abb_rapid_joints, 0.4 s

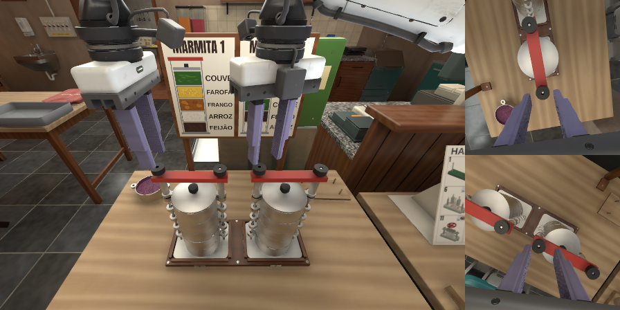R joints 116 20 -86 86 -66 104 -130, 433 -64 340, 0 0 -100, 34 -94 0, 40. L joints 144 28 -125 94 -45 85 137, 433 154 340, 0 0 -100, -100 4 0, 40. Torso joints 364. Base. Head 0 37. Camera 157 0 547, 80 0 -61, 0 -100 0
T_ROB_R: MoveAbsJ [115.7,20.3,-85.9,86.5,-65.9,103.9,-129.5], vmax, fine, tool0;
T_ROB_R: g_MoveTo 39.6;
T_ROB_L: MoveAbsJ [144.0,28.1,-125.4,94.4,-44.6,84.8,136.6], vmax, fine, tool0;
T_ROB_L: g_MoveTo 39.7;
Set_torso [364.3];
Set_base [0.0,0.0,0.0];
Set_head [-0.1,37.3];

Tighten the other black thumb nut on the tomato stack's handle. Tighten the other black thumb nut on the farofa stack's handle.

T_ROB_R: MoveAbsJ [114.5,18.9,-84.4,85.7,-67.1,104.5,-141.5], vmax, fine, tool0;
T_ROB_L: MoveAbsJ [143.7,27.9,-125.4,94.0,-44.3,85.2,136.5], vmax, fine, tool0;
Set_base [0.1,0.1,0.0];
